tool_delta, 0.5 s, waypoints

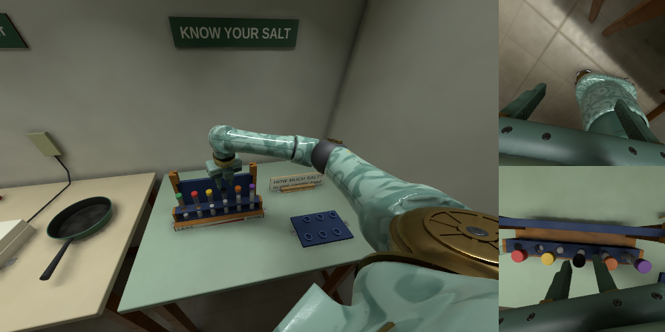R -92 426 458, -9 98 17, 89 1 46, 34. L -325 657 -57, 0 100 0, 79 0 61, 110. Base. Head -38 37. Camera 1418, 0 60 80, 100 0 0

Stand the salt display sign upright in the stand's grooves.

R460661479506491436500 L500500500 B500500500 E500500
